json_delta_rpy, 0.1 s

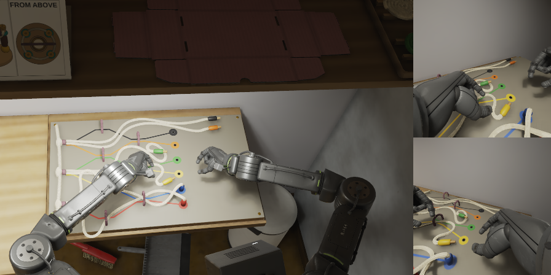R 570 -104 76, 7 56 -82, 99 -13 0, 13, tips 12 21 104, 13 57 105, 5 37 62, -8 34 55, -18 33 50. L 588 43 77, -7 -56 -83, -99 14 0, 13, tips 12 -22 104, 13 -58 105, 5 -36 62, -8 -34 56, -18 -33 50. Base. Camera -135 275 1385, 50 -27 -82, -28 -95 14

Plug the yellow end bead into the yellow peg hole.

{"right": {"position": {"x": 0.1, "y": 0.4, "z": 0.2}}, "left": {"grip": 0.15}}
